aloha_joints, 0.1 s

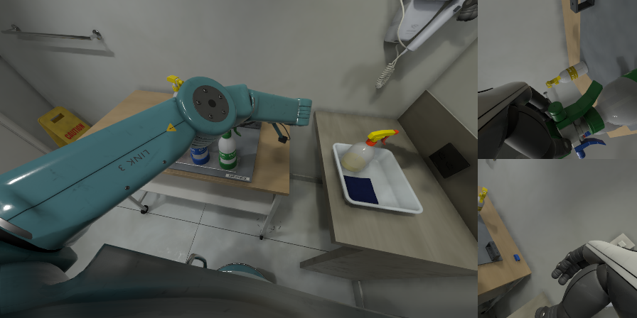R joints -19 126 48 91 122 -57 3, 516 -299 1339, 19 8 -98, 88 42 21, 47, tips 15 15 125, 21 77 125, 4 78 125. L joints 96 -19 -130 39 66 -115 49, 536 138 1059, -39 85 -34, -91 -42 -2, 16, tips 12 -31 124, 20 -58 125, 4 -65 126. Torso joints 348. Base. Camera 127 15 1398, 61 12 -78, 20 -98 0
[1.684, -0.337, -2.271, 0.681, 1.144, -2.012, 0.851, 0.17, 0.012, -0.031, 0.124, 0.020, -0.058, 0.125, 0.004, -0.065, 0.126, -0.326, 2.191, 0.846, 1.582, 2.122, -1.002, 0.044, 0.49, 0.015, 0.015, 0.125, 0.021, 0.077, 0.125, 0.004, 0.078, 0.125, 0.348, 0.000, 0.000, 0.000]

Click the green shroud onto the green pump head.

[1.663, -0.342, -2.275, 0.660, 1.139, -1.998, 0.848, 0.01, 0.017, -0.048, 0.119, 0.020, -0.049, 0.122, 0.004, -0.056, 0.123, -0.330, 2.194, 0.847, 1.577, 2.124, -1.002, 0.042, 0.49, 0.015, 0.015, 0.125, 0.021, 0.077, 0.125, 0.004, 0.078, 0.125, 0.348, 0.000, 0.000, 0.000]
